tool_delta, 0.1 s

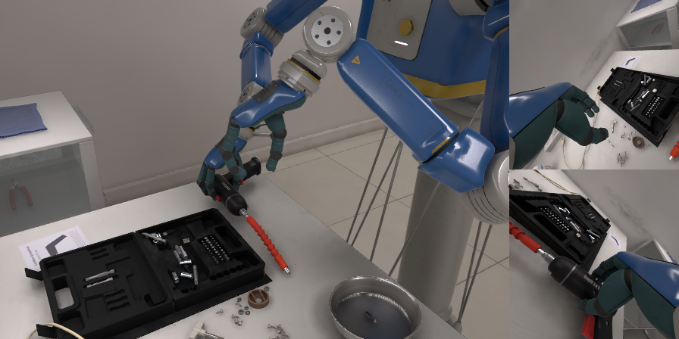R -74 578 944, 2 100 0, -87 2 -49, 38, tips 16 18 124, 21 71 125, 4 71 125. L 1 350 649, 0 100 -5, 96 1 28, 34, tips 15 -22 124, 21 -71 125, 4 -72 125. Base. Camera 620, 0 48 88, 100 0 0

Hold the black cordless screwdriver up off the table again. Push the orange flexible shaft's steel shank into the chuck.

R500500518500500500485t502528493i499483495m501492498 L500501500t500500500i500500500m500499500 B500500500
